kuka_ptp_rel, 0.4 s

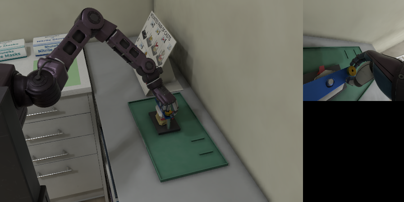R joints 114 22 124 101 16 19 -106, 236 -574 104, 0 0 -100, -70 -71 0, 32, tips 12 17 104, 21 61 105, 5 61 105, -9 34 48, -18 34 44. Torso joints 708. Base. Camera -825 -430 903, 82 -6 -57, -9 -100 -3

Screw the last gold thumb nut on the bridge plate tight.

PTP_REL {A1 17.38, A2 12.14, A3 -1.57, A4 11.81, A5 -30.69, A6 -36.51, A7 -24.95}
GRIP(32.5)
SET_index({index_x -1.0, index_y 0.9, index_z 0.0})
SET_middle({middle_x 0.0, middle_y 1.0, middle_z 0.0})
SET_ring({ring_x 0.2, ring_y -0.4, ring_z 4.0})
SET_little({little_x -0.8, little_y -0.7, little_z 5.5})
